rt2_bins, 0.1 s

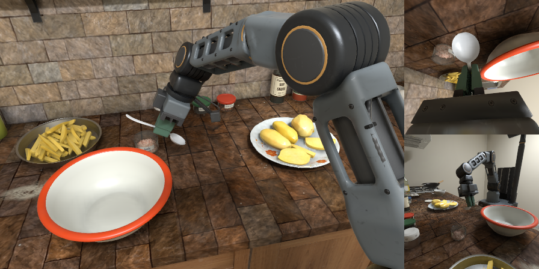R 556 262 126, 5 45 -89, -99 12 0, 5. Camera -62 287 526, 81 -16 -57, -21 -98 -1

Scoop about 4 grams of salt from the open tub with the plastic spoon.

0 144 139 129 137 127 128 254
